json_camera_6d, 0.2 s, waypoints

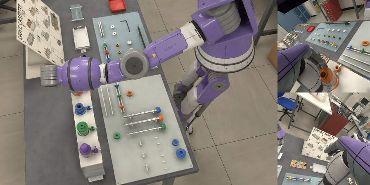R -60 -405 1087, 0 57 82, -99 -9 6, 96, tips 15 -12 123, 21 106 124, 4 106 125, -13 107 122. L -258 -26 1214, 0 57 82, -25 79 -55, 35, tips 15 -21 124, 24 -71 126, 6 -70 125, -10 -43 56. Base. Camera 1141, 0 -57 -82
{"right": {"position": [-0.060, -0.405, 1.087], "rotation": [-0.111, 0.816, -0.567, -0.994, -0.092, 0.063], "gripper": 0.096, "thumb": [0.015, -0.012, 0.123], "index": [0.021, 0.106, 0.124], "middle": [0.004, 0.106, 0.125], "ring": [-0.013, 0.107, 0.122]}, "left": {"position": [-0.258, -0.026, 1.214], "rotation": [0.968, 0.207, -0.139, -0.249, 0.795, -0.554], "gripper": 0.035, "thumb": [0.015, -0.021, 0.124], "index": [0.024, -0.071, 0.126], "middle": [0.006, -0.070, 0.125], "ring": [-0.010, -0.043, 0.056]}, "base": [0.000, 0.000, 0.000]}

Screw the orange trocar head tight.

{"right": {"position": [-0.060, -0.405, 1.087], "rotation": [-0.111, 0.816, -0.567, -0.994, -0.092, 0.063], "gripper": 0.096, "thumb": [0.015, -0.012, 0.123], "index": [0.021, 0.106, 0.124], "middle": [0.004, 0.106, 0.125], "ring": [-0.013, 0.107, 0.122]}, "left": {"position": [-0.258, -0.025, 1.214], "rotation": [0.968, 0.207, -0.139, -0.249, 0.794, -0.554], "gripper": 0.037, "thumb": [0.015, -0.020, 0.124], "index": [0.024, -0.073, 0.126], "middle": [0.006, -0.072, 0.125], "ring": [-0.010, -0.041, 0.056]}, "base": [0.000, 0.000, 0.000]}
